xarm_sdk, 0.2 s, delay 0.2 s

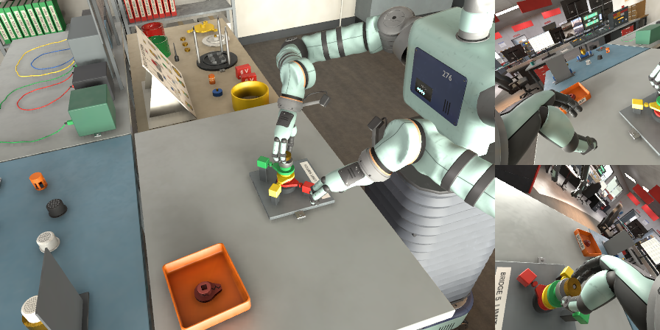R 474 -44 126, -1 -2 -100, 73 68 -2, 32, tips 13 18 105, 20 63 105, 5 62 105. L 463 184 190, 3 -39 -92, -100 -9 0, 48, tips 13 -8 105, 20 -70 106, 5 -70 106. Base. Camera 736 682 754, -16 -74 -65, -96 27 -7
right.set_servo_cartesian([474.4, -43.6, 126.1, -178.8, 0.1, 133.0])
right.set_gripper_position(338)
right.move_thumb(13.4, 17.8, 104.6)
right.move_index(20.1, 62.5, 105.2)
right.move_middle(5.3, 62.4, 105.3)
left.set_servo_cartesian([462.7, 184.2, 190.5, 180.0, -23.1, -84.9])
left.set_gripper_position(511)
left.move_thumb(12.8, -8.5, 104.7)
left.move_index(20.3, -69.5, 105.8)
left.move_middle(4.9, -69.6, 105.6)
base.move(0.0, 0.0, 0.0)

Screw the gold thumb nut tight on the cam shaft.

right.set_servo_cartesian([475.6, -43.3, 126.6, -179.6, -0.3, 187.3])
right.set_gripper_position(355)
right.move_thumb(12.4, 15.8, 104.6)
right.move_index(20.2, 62.3, 105.2)
right.move_middle(5.3, 61.9, 105.3)
left.set_servo_cartesian([463.3, 184.3, 190.1, 179.9, -23.0, -84.9])
left.move_thumb(12.8, -8.7, 104.7)
left.move_index(20.3, -69.7, 105.8)
left.move_middle(4.9, -69.0, 105.6)
base.move(-0.1, -0.1, 0.0)
